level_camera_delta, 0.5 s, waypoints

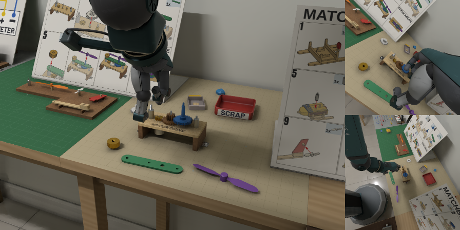R -30 264 517, 0 100 0, 34 0 94, 33, tips 16 15 109, 15 80 110, 6 44 74. Base. Camera 364, 1 46 89, 100 -2 0

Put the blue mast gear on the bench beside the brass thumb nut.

R549499562499505500488t500508498i501493498m500500497 B500500500
